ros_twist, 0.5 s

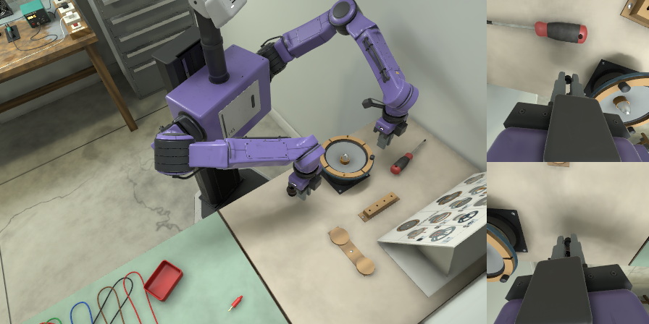R 457 -93 84, 1 0 -100, -6 -100 0, 13. L 553 226 83, 1 0 -100, -19 -98 0, 13. Base. Camera 743 -567 1000, -45 39 -80, 75 65 -10

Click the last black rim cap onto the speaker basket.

right_twist: {linear: {x: 0.069, y: 0.131, z: 0.076}, angular: {x: 0.00, y: 0.01, z: 0.58}}
right_gripper: {position: 0.000}
left_twist: {linear: {x: -0.103, y: -0.054, z: 0.079}, angular: {x: 0.01, y: 0.01, z: 0.68}}
left_gripper: {position: 0.000}
cmd_vel: {linear: {x: 0.000, y: 0.000}, angular: {z: 0.000}}
